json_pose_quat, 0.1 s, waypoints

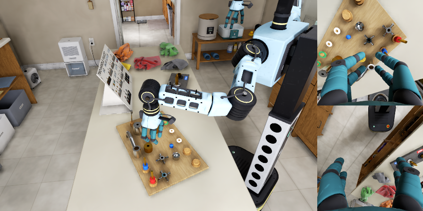R 363 -192 369, 0 0 -100, 0 100 0, 112, tips 19 -66 131, 19 66 131, -19 66 131, -19 -66 131. L 191 681 155, 0 -1 -100, -38 92 -1, 21, tips 19 19 131, 19 -19 131, -19 -19 131, -19 19 131. Base. Camera -259 1073 767, 58 -55 -61, -71 -70 -4
{"right": {"position": [0.363, -0.192, 0.369], "rotation": [0.001, 0.000, -1.000, -0.001], "gripper": 0.112, "thumb": [0.019, -0.066, 0.131], "index": [0.019, 0.066, 0.131], "middle": [-0.019, 0.066, 0.131], "ring": [-0.019, -0.066, 0.131]}, "left": {"position": [0.191, 0.681, 0.155], "rotation": [0.000, 0.195, -0.981, 0.006], "gripper": 0.021, "thumb": [0.019, 0.019, 0.131], "index": [0.019, -0.019, 0.131], "middle": [-0.019, -0.019, 0.131], "ring": [-0.019, 0.019, 0.131]}, "base": [0.000, 0.000, 0.000]}

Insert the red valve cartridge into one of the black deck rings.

{"right": {"position": [0.363, -0.193, 0.369], "rotation": [0.000, 0.000, -1.000, -0.001]}, "left": {"position": [0.152, 0.746, 0.156], "rotation": [-0.001, 0.170, -0.985, 0.000]}}
